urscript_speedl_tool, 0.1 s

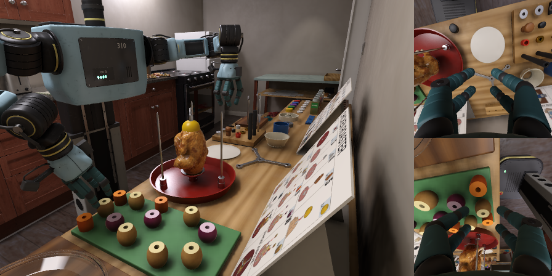R -272 313 494, 23 93 29, -79 0 61, 46, tips 18 -31 131, 19 31 131, -19 31 131, -19 -30 131. L 76 176 870, 0 100 0, 65 0 76, 27, tips 18 21 131, 19 -22 131, -19 -21 131, -19 21 131. Base. Camera 1197, -1 34 94, 100 2 0

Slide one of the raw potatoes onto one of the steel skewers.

speedl(in_tool([0.061, -0.001, 0.132, -0.04, 0.00, -0.08]), a=5) # right
rq_move(151) # right
set_thumb([0.000, 0.000, 0.000]) # right
set_index([0.000, 0.000, 0.000]) # right
set_middle([0.000, 0.000, 0.000]) # right
set_ring([0.000, 0.000, 0.000]) # right
speedl(in_tool([0.000, 0.000, 0.000, 0.00, 0.00, 0.00]), a=5) # left
rq_move(195) # left
set_thumb([0.000, 0.000, 0.000]) # left
set_index([0.000, 0.000, 0.000]) # left
set_middle([0.000, 0.000, 0.000]) # left
set_ring([0.000, 0.000, 0.000]) # left
set_base([0.000, 0.000, 0.00])
